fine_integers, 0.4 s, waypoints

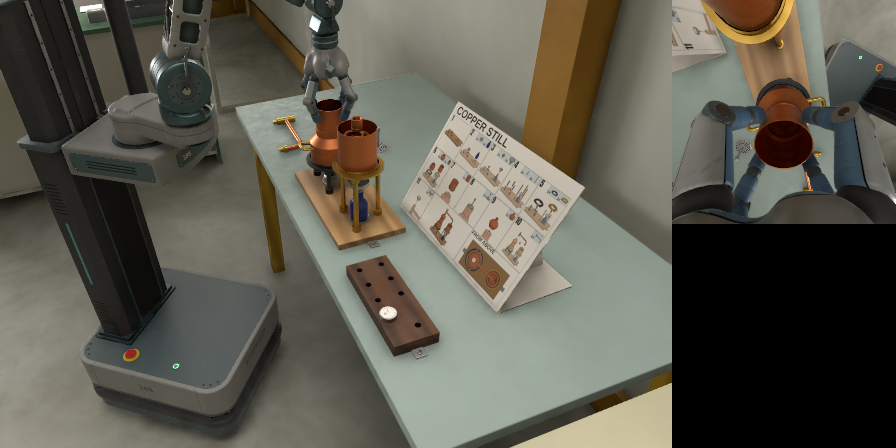R 471 182 945, 0 0 -100, -93 36 0, 71, tips 0 -45 157, 45 0 158, 0 45 158, -46 0 158. Base. Camera 889 -1000 1534, -27 75 -60, 95 30 -4
47085,18234,94450,-17740,25915,-28,7141,0,-4526,15708,4457,0,15761,0,4515,15770,-4573,0,15773,0,0,0

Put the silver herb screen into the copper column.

47080,18236,94439,-17738,25907,-43,8448,0,-5156,15709,5247,0,15679,0,5258,15699,-5177,0,15773,0,0,-3
